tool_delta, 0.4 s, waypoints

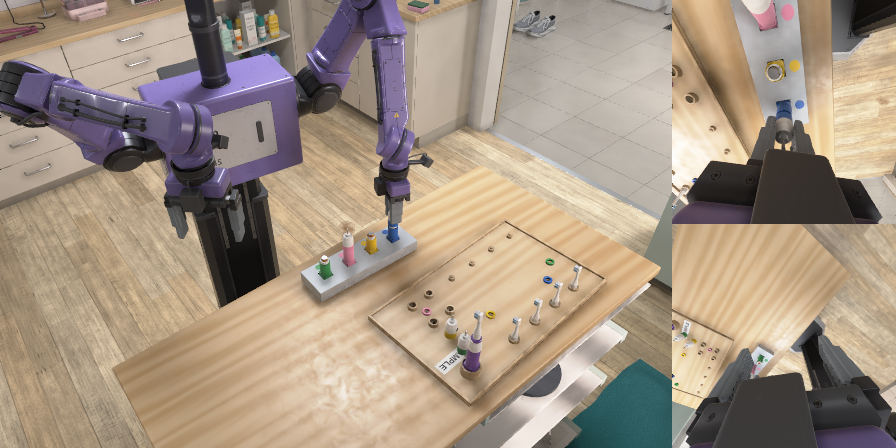R -255 638 735, 0 100 0, -99 0 13, 94. L 98 890 1059, 0 100 0, -24 0 97, 25. Base. Camera 1004, -3 65 76, 100 5 0

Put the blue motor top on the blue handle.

R500499500 L500501502500500601475 B500500500
